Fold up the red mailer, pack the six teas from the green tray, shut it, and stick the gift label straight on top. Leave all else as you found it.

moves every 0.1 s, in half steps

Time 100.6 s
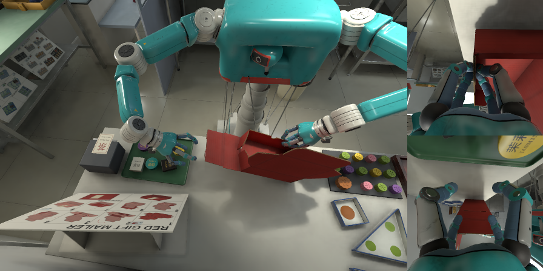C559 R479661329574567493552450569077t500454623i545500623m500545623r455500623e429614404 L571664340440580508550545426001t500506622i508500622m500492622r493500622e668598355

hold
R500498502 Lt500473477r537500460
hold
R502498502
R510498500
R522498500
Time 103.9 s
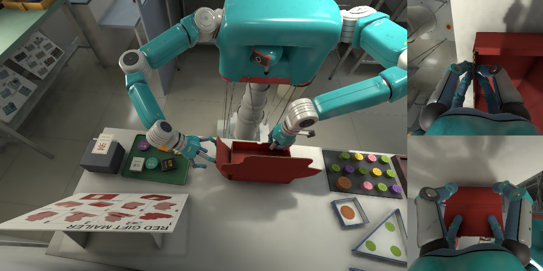C559 R499665328574567493552450569077t500454623i545500623m500545623r454500623e433618398 L562670340489599503566510425000t500506622i507500623m500492622r493500622e633587349

R500500500 Lt500474479r538501459
L500504504
hold
Rr499500500
R502496502
R508494500498500498500
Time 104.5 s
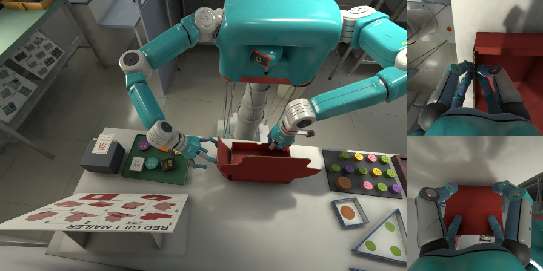C559 R499666328574567493552450569077t500454623i545500623m500545623r453500624e433618398 L562670340491600503566508425000t500506622i507500623m500492622r493500622e632587349

R514492498r500500499
R524488498498500496500 L500506504i462501461m499537463r538501458
R530484498498500494500
R534484498498500492500
R534484498498500490500 L500508504
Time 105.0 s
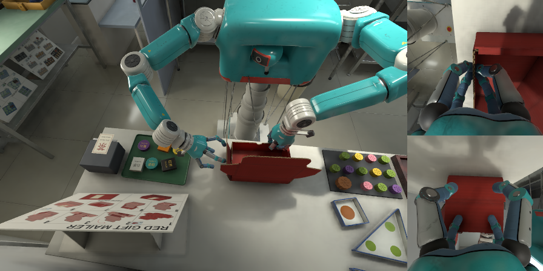C559 R507663327578562491549448570077t500454623i545500623m500545623r455500623e434619396 L562670340491600503566508425000t500506622i507500623m500492622r493500622e632587349

R532488498498498492500
R532490498498498492500
R532492498r498500501
R532496500
R532498500500502508500
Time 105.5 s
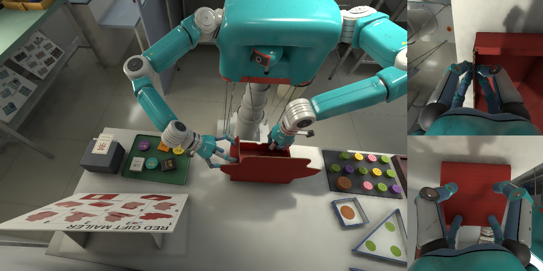C559 R515661326580559491547447571077t500454623i545500623m500545623r454500623e437621394 L562670340491600503566508425000t500506622i507500623m500492622r493500622e632587349

R532502500502502518500
R532508500502502532500
R530512498502502540500m500502500r501500500e530444458
R520512498502502538500
R510510500502502528500m500503501
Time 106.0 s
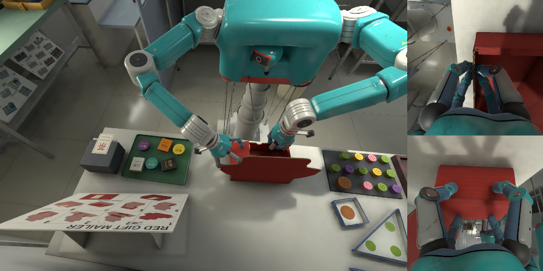C559 R522664326561579492561461569077t500454623i545500623m500545623r454500624e443610385 L562670340491600503566508425000t500506622i507500623m500492622r493500622e632587349

R504506502500502516500
hold
hold
Rm500501500
Rt500504500i496500500m500497500r504500500
R504500502500500506500t500512500i488500500m500489500r512500500
